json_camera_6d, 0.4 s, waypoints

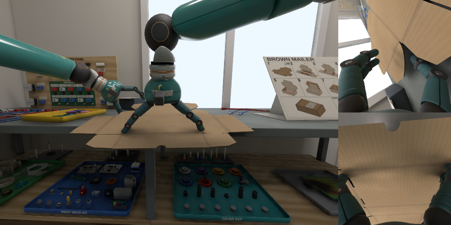R -16 54 359, 0 93 37, -100 -1 0, 126, tips 0 -102 125, 12 102 129, -12 101 130. L -141 -33 567, 74 45 50, -52 86 0, 69, tips 0 44 146, 12 -42 147, -12 -42 147. Base. Head 2 8. Camera 897, 0 -99 -14
{"right": {"position": [-0.016, 0.054, 0.359], "rotation": [-0.004, 0.372, -0.928, -1.000, -0.005, 0.002], "gripper": 0.126, "thumb": [0.000, -0.102, 0.125], "index": [0.012, 0.102, 0.129], "middle": [-0.012, 0.101, 0.130]}, "left": {"position": [-0.141, -0.033, 0.567], "rotation": [0.422, 0.260, -0.868, -0.517, 0.856, 0.005], "gripper": 0.069, "thumb": [0.000, 0.044, 0.146], "index": [0.012, -0.042, 0.147], "middle": [-0.012, -0.042, 0.147]}, "base": [0.000, 0.000, 0.000], "head": [0.035, 0.140]}

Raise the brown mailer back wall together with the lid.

{"right": {"position": [-0.014, 0.045, 0.359], "rotation": [-0.002, 0.372, -0.928, -1.000, -0.002, 0.002], "gripper": 0.126, "thumb": [0.000, -0.102, 0.126], "index": [0.012, 0.104, 0.128], "middle": [-0.012, 0.103, 0.128]}, "left": {"position": [-0.105, -0.033, 0.567], "rotation": [0.422, 0.260, -0.869, -0.517, 0.856, 0.005], "gripper": 0.071, "thumb": [0.000, 0.045, 0.146], "index": [0.012, -0.043, 0.147], "middle": [-0.012, -0.043, 0.147]}, "base": [0.000, 0.000, 0.000], "head": [0.034, 0.139]}
